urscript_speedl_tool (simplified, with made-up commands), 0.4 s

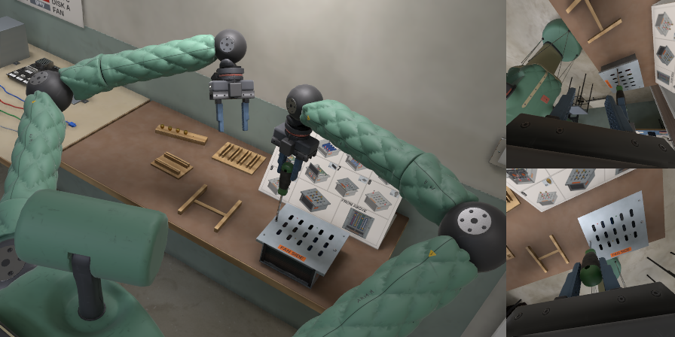R 193 778 997, -2 100 -2, 78 0 -63, 32. L 39 709 1079, 15 85 -51, 96 0 27, 54. Base. Camera 1034, 8 61 79, 99 -13 0

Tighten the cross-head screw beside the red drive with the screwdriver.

right: speedl(in_tool([0.000, 0.002, 0.000, 0.01, 0.01, 0.73]), a=5)
right: rq_move(254)
left: speedl(in_tool([0.000, 0.000, 0.000, 0.00, 0.00, 0.00]), a=5)
left: rq_move(129)
set_base([0.000, 0.000, 0.000])
